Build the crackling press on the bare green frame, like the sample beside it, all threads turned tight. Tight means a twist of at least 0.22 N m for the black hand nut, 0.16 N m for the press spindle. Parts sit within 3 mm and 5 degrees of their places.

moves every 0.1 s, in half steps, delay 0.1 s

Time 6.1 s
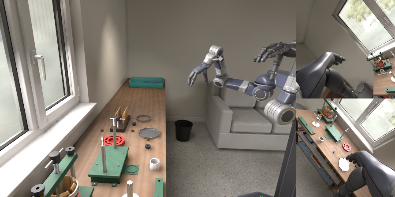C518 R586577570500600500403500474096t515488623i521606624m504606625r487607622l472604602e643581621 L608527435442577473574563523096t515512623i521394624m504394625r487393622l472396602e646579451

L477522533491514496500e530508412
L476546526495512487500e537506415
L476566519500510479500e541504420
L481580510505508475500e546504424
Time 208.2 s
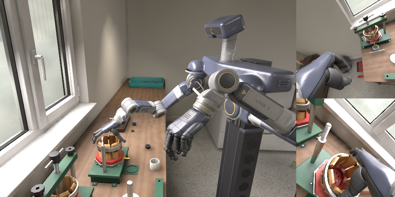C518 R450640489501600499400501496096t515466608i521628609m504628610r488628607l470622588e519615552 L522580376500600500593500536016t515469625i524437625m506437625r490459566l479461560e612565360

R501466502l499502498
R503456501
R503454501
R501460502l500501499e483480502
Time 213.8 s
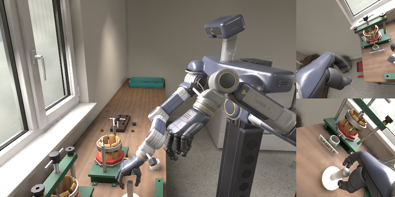C518 R481656430500600500401500486044t515517624i524576625m506576625r490541566l479539560e517611513 L522580376500600500593500536016t515469625i524437625m506437625r490459566l479461560e612565360

Rt500504500i500496500m500496500
Rt500505500m500495500
Rt500505500i500496500m500495500
Rt500504500i500496500m500495500
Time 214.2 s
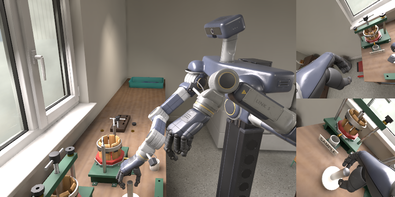C518 R481656430500600500401500486037t515521624i524573625m506572625r490541566l479539560e517611513 L522580376500600500593500536016t515469625i524437625m506437625r490459566l479461560e612565360

Rt500504500i500496500m500495500
Rt500504500i500496500m500495500
Rt500504500i500496500m500495500
Rt500504500i500496500m500495500
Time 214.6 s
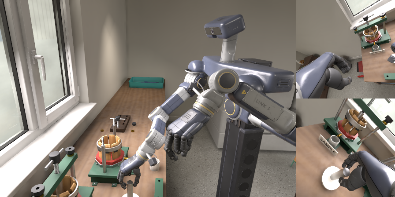C518 R481656430500600500401500486027t515525624i524568625m506566625r490541566l479539560e517611513 L522580376500600500593500536016t515469625i524437625m506437625r490459566l479461560e612565360

Rt500504500i500496500m500495500
Rt500499500i500496500m500495500
Ri500496500m500500499
Ri500495500m500500499
Rt500503499i499500500m500498499
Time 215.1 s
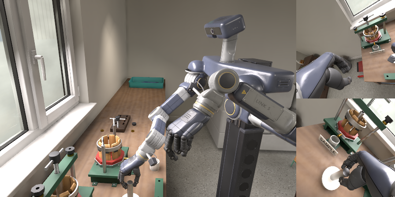C518 R481656430500600500401500487022t515525625i524563625m506563625r490541566l479539560e517611513 L522580376500600500593500536016t515469625i524437625m506437625r490459566l479461560e612565360

Rt500509498i499498499m500495499r500500499l500500499
Rt500512497i499496498m500494498r500500497l501500497
Rt501512497i499494498m500494498
R501496502t501512497m500493497r500500497l501500497
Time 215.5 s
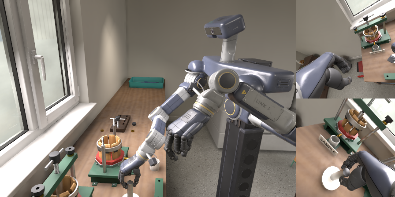C518 R481656430500600500401500486020t515527624i524562625m506562625r490540563l479539558e517611513 L522580376500600500593500536016t515469625i524437625m506437625r490459566l479461560e612565360

R501486502r500500497l501500498
R501472502l500500498
R501460502t501514496i499494498m499493497r500500497l500500498
R502458504t501516496i499493498m499492497l500500498
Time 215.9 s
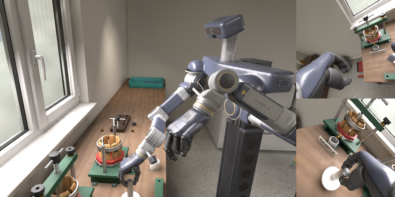C518 R481653430500600500401500487020t515527624i523562625m507561625r491540561l479539555e517610513 L522580376500600500593500536016t515469625i524437625m506437625r490459566l479461560e612565360

R504472503t501517496i499492498m499491497r499500497l500501498
Rl500501498
Rm500491496r500501498l500501498
hold
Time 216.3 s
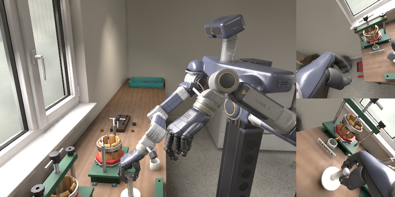C518 R481649430500600500401500486019t515528624i524562625m506561626r490540557l478541552e516609512 L522580376500600500593500536016t515469625i524437625m506437625r490459566l479461560e612565360

R500492504
R499474514498502501500r499501499l500501499
R493452526498504501500
R488430542500506500500
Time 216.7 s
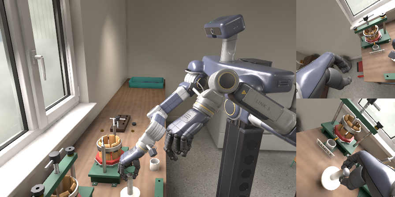C518 R481644433500600499401500488019t515528624i524562625m506561625r490542556l478542551e515609514 L522580376500600500593500536016t515469625i524437625m506437625r490459566l479461560e612565360

R484414556500508500500r500502499e476478526
R479410563500508500500e473476530
R475412568499508498500e474476532
R472416571499508498500e475476534
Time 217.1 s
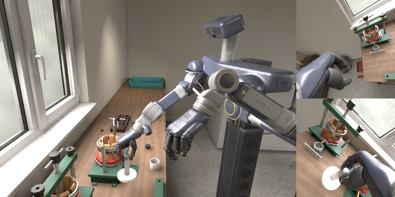C518 R476625446500600499400500494019t515528625i524562625m506561625r490543555l478542551e510604521 L522580376500600500593500536016t515469625i524437625m506437625r490459566l479461560e612565360

R468420573500508500500e476472535
R466426577
R462432579
R458442583
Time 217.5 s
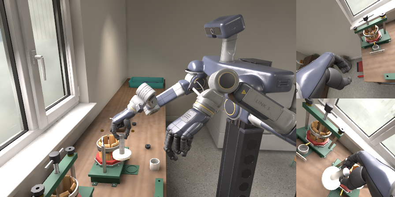C518 R468609463500600499400500498019t515528625i524562625m506561625r490543555l478542551e505599530 L522580376500600500593500536016t515469625i524437625m506437625r490459566l479461560e612565360

R454450588
R448462591e493486560
R445476588e499490562
R450494576e505500552
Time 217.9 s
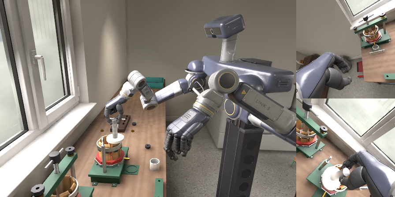C518 R458601480500600499400500497019t515528625i524562625m506561625r490543555l478542551e504597540 L522580376500600500593500536016t515469625i524437625m506437625r490459566l479461560e612565360

R459508560e509508543
R477520537
R492526515
R500516504
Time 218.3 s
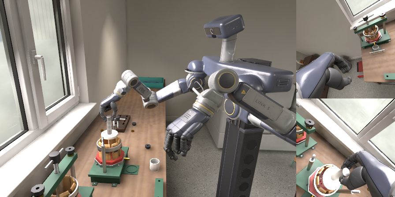C518 R451605491500600499400500497019t515528625i524562625m506561625r490543555l478542551e506598549 L522580376500600500593500536016t515469625i524437625m506437625r490459566l479461560e613566360

Rt500517495i499493498m500491496
R503496501
hold
hold
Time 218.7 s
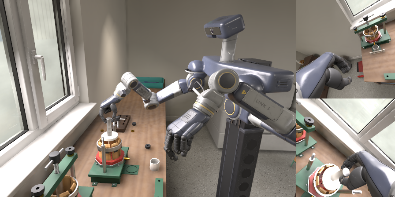C518 R450606491500600499400500497019t515528624i524562625m507561625r490543555l478542551e507600550 L522580376500600500593500536016t515469625i524437625m506437625r490459566l479461560e613565360

hold
R498502501497500499500
R496512502496500500500
R499528503497500499500
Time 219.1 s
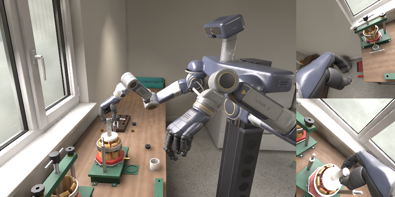C518 R450608491500600497400500497019t515528624i524562625m507561625r490543555l478542551e508601550 L522580376500600500593500536016t515469625i524437625m506437625r490459566l479461560e613565360

R501544502
R501556502
R501560502
R502562504
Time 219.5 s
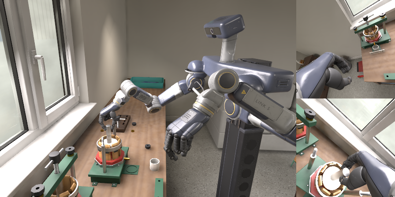C518 R449620491501600497400501497019t515528624i524562625m507561625r490543555l478542551e513608551 L522580376500600500593500536016t515469625i524437625m506437625r490459566l479461560e613565360

R502558504e523528510
R503546501e518518509
R503532501t501513496i499495498m499492496
R501514502t500504499i500498499m500497499
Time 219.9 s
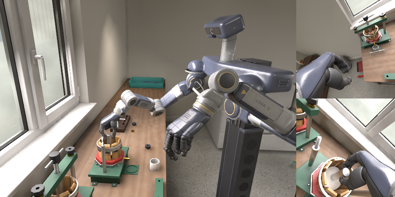C518 R449631491501600497400501497019t515528624i524562625m507561625r490543555l478542551e516612552 L522580376500600500593500536016t515469625i524437625m506437625r490459566l479461560e612565360

R502502504t500499500i500501500m500501500
Rt500498500i500502500m500503500
Rt500497500i500504500m500504500
Rt500496500i500504500m500504500
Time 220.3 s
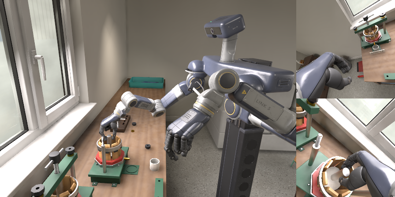C518 R449632491501600497400501497024t515525625i524564625m506564625r490543555l478542551e517613552 L522580376500600500593500536016t515469625i524437625m506437625r490459566l479461560e612565360

Rt500494500i500508500m500509500r500498504l500498504
Rt500497500m500507500l500499503
Rr500498507l501498506
Ri499502500r500500504l501500503
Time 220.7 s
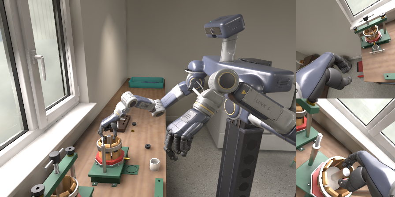C518 R449632491501600497400501497036t515520625i524571625m507572625r490541559l478540554e517613552 L522580376500600500593500536016t515469625i524437625m506437625r490459566l479461560e612565360

Rt500501500r500500502l500500503
Rr500500502l500500502
hold
Rr500500502
Rr500500502l501500501
R503494501t500496500i500504500m500504500
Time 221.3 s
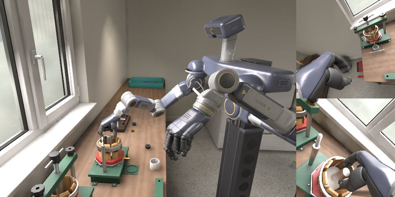C518 R450632491501600497400501497036t515521625i523572625m507572625r490541564l478540558e517613552 L522580376500600500593500536016t515469625i524437625m506437625r490459566l479461560e612565360

R503476501t500489500i500511500m500511500r500499501
R503454501
R504440500
R511442494
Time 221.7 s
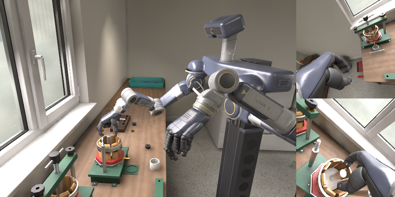C518 R450625490501600497400501497055t515512625i523582625m507582625r490540566l479540559e515611551 L522580376500600500593500536016t515469625i524437625m506437625r490459566l479461560e612565360

R527464479
R545492461e494498480
R558518447500502500500e502510474
R568534440500504500500e509520466
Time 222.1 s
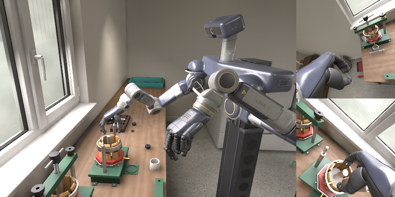C518 R458621482501600497400500498058t515511625i523583625m507583625r490540566l479540559e512609547 L522580376500600500593500536016t515469625i524437625m506437625r490459566l479461560e612565360

R569542439500504500500e513524461
R568546440500504500500e515522460
R568550440502504499500e514520459
R569550441503504501500
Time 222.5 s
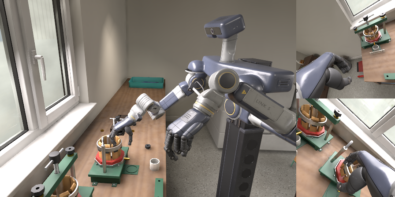C518 R471630469500600497400500501058t515511625i523583625m507583625r490540566l479540559e515613540 L522580376500600500593500536016t515469625i524437625m506437625r490459566l479461560e612565360

R567552442501504502500
R565552443500504500500
R565554443500504500500
R565554443500504500500
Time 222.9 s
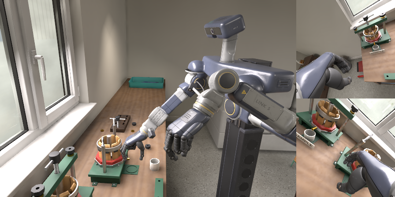C518 R486642455500600498400500504058t515511625i523583625m507583625r490540566l479540559e519617530 L522580376500600500593500536016t515469625i524437625m506437625r490459566l479461560e612565360

R565554443500504500500e518506452
R566556445500504500500e519502450
R564556446
R562556447500502500500
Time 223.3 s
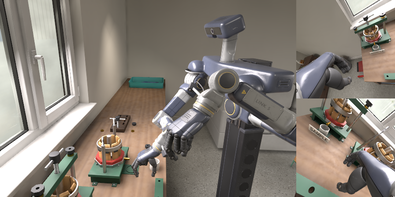C518 R502656441500600499400500507058t515511625i523583625m507583625r490540566l479540559e525620517 L522580376500600500593500536016t515469625i524437625m506437625r490459566l479461560e612565360

R554550453500504500500
R546544462
R533534473500502500500
R525524482
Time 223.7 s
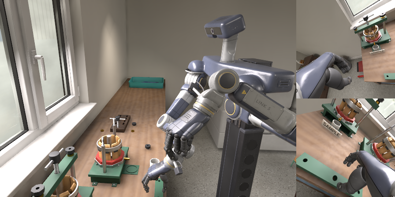C518 R511666432500600500400500509058t515511625i523583625m507583625r490540566l479540559e529620509 L522580376500600500593500536016t515469625i524437625m506437625r490459566l479461560e612565360

R513510491
hold
hold
R502518504
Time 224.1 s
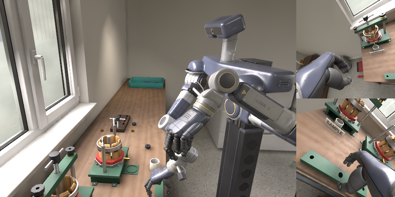C518 R513668430500600500400500510058t515511625i523583625m507583625r490540566l479540559e531620506 L522580376500600500593500536016t515469625i524437625m506437625r490459566l479461560e612565360

R503538505
R503542505
R502534504
R502520504
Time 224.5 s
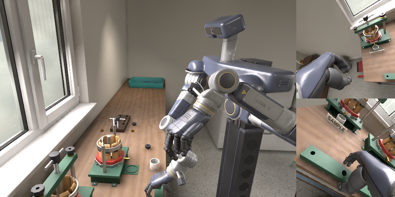C518 R513676430500600500400500510058t515511625i523583625m507583625r490540566l479540559e533622506 L522580376500600500593500536016t515469625i524437625m506437625r490459566l479461560e612565360

Re496498500
hold
Rt500506500i500496500m500496500
Rt500507500i500495500m500495500
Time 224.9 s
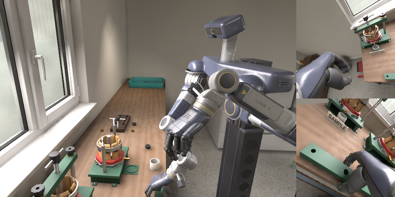C518 R513677431500600500400500510057t515511625i523583625m507583625r490540566l479540559e533622507 L522580376500600500593500536016t515469625i524437625m506437625r490459566l479461560e612565360

Ri500495500m500495500
Rt500504500i500495500m500495500
Rt500504500i500495500m500495500
Rt500504500i500495500m500495500
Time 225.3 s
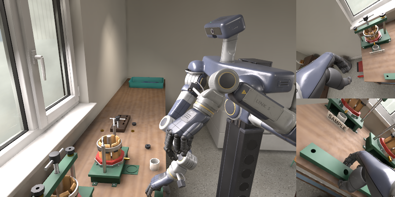C518 R513677431500600500400500510042t515518625i523576625m507575625r490540566l479540559e533622507 L522580376500600500593500536016t515469625i524437625m506437625r490459566l479461560e612565360

Rt500504500i500495500m500495500
Rt500499500i500495500m500495500
Rt500501500i501500500m500499500
Rt501514497i500495499m499495498r500500499l500500499
Rt502527493i499490498m499489496r500500497l500500497
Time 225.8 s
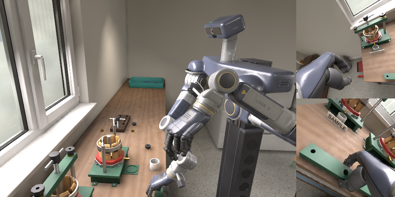C518 R513677431500600500400500510038t515519625i524572625m507572626r490540566l479540559e533622507 L522580376500600500593500536016t515469625i524437625m506437625r490459566l479461560e612565360

Rt503534489i498485496m499485494
R501496502t503532489i498485496r500500497
R499484503t503532489i498483496m500483494r500500497l501501498
R499472503l501501498
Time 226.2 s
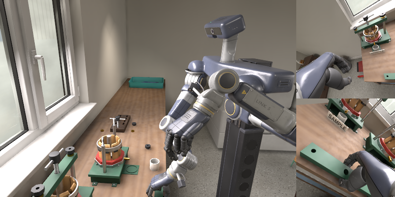C518 R514677431500600500400500510034t515523624i524572625m506572625r490540562l479540556e533622507 L522580376500600500593500536016t515469625i524437625m506437625r490459566l479461560e612565360

R500460500r500500497l501501498
R503456501i498483495l500500498
R501468502r500501497l500500498 L504498503
R501486502
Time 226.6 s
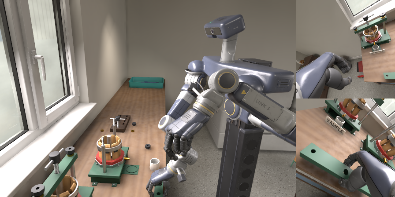C518 R513670431500600500400500510034t515522624i523571625m507571625r490540559l479541553e531621507 L522580376500600500593500536016t515469625i524437625m506437625r490459566l479461560e612565360

Rl500501498
hold
R500492504r499501499
R489480513
R475464522
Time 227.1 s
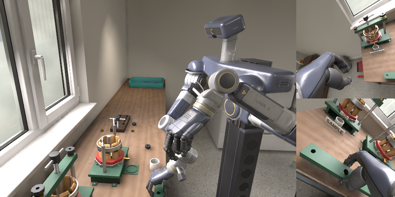C518 R513669431500600500400500510034t515522624i523571625m507571625r490541557l478541551e531621507 L522580375500600500593500536016t515469625i524437625m506437625r490459566l479461560e612565360

R459446533r500502499
R448432543e467490536
R444428548e464488539
R443428550e468486537
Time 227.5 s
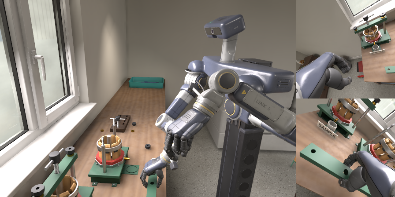C518 R505659437500600500400500510034t515522624i523571625m507571625r490543556l478542551e526620513 L522580375500600500593500536016t515469625i524437625m506437625r490459566l479461560e612565360

R443426550e471486536
R443426550e471484536
R444428552498500501500e470480534
R442430553e471478536
